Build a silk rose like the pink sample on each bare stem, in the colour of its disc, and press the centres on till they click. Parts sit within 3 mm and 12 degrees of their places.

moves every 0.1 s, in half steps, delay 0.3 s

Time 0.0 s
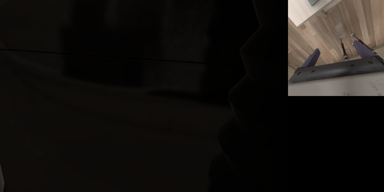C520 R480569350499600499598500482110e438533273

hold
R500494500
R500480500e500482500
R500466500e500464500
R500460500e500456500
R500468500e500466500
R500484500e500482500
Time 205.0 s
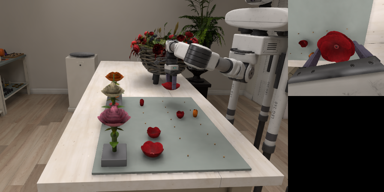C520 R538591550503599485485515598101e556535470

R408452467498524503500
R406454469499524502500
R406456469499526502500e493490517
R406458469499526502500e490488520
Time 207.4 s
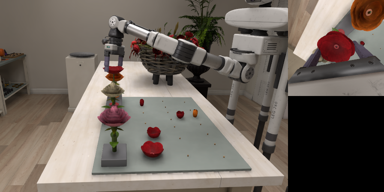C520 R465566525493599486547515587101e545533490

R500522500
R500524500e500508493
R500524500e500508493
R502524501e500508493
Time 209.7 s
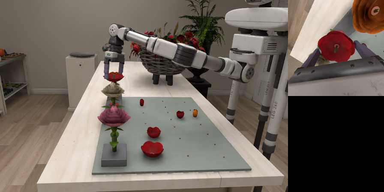C520 R465571525493599486547515587110e545536489

R530476442503500500500e529486447
R540494418504500498500e541496423
R544506406504500498500e550504415
R543516403504500498500e551512416
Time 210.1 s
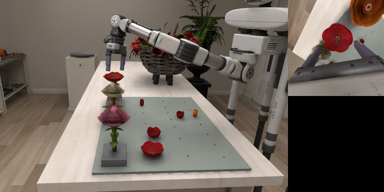C520 R469564519493599487547514587107e549532484

R542522405504500498500e554516423
R542526405502500497500e553520430
R542530405502500497500e563508434
R542532405504500498500e562496442
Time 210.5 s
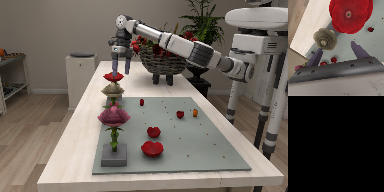C520 R480567496495599491547511587091e560534466

R542532405504500498500e562506446
R541534406502500497500e558518451
R541538406502500497500e555524456
R541538406504500498500e555526458
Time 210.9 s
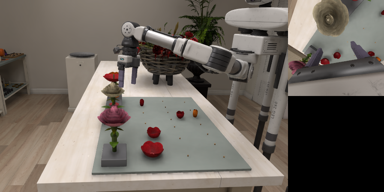C520 R488573478496600493548508588091e574535453

R540538408504500498500e554528463
R540540408502500497500e550524469
R539542409502500497500e547528473
R539544409504500498500e545526476
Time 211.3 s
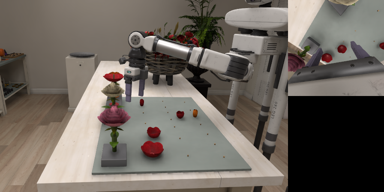C520 R497581458497600496548505588091e586541444

R539546409
R538550411501500498500
R534552416502500497500
R529552430e527522490
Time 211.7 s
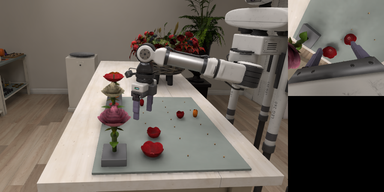C520 R506591439499600498548502588091e596547438

R524550446503500500500
R514540471
R504534488
R500520497
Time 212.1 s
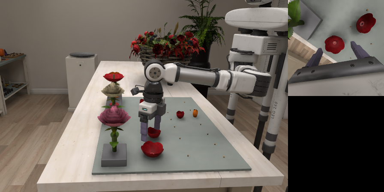C520 R513603423500600501548499588091e601553436

hold
hold
hold
hold
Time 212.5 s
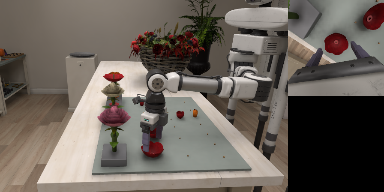C520 R513606422500600501548499588091e602555436

R500508503
R499516504
R499524502
R499526502
R500520500
R500510500
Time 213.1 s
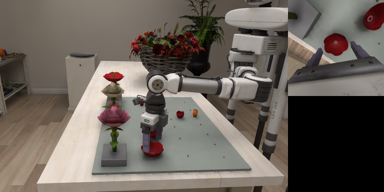C520 R513609422500600500548499588091e602557436

hold
hold
R500500500500500500490
hold
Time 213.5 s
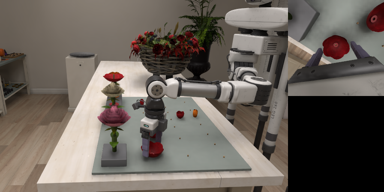C520 R513612422500600500548499588091e602559436

hold
hold
hold
hold
hold
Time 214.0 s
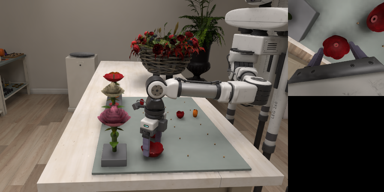C520 R513612422500600501548499588081e602559436

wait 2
R502484501
R505466506
R508448523498498499500e506468499
R505438544500496500500e510462500
R497436562500494500500e498464503
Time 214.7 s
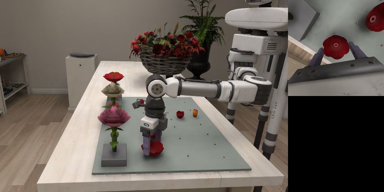C520 R513609423500600501548499588081e602557435

R487436575500492500500e482468507
R479438586501492498500e475470511
R475444588503492500500e465470514
R471448588500492500500e461466519
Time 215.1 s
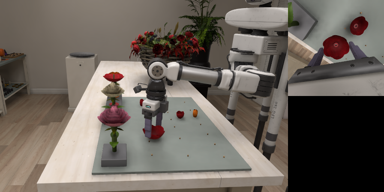C520 R513595435500600500544500590081e602549436

R468450588500494500500e456466523
R466450591500494500500
R464452590500492500500
R462456589503492500500
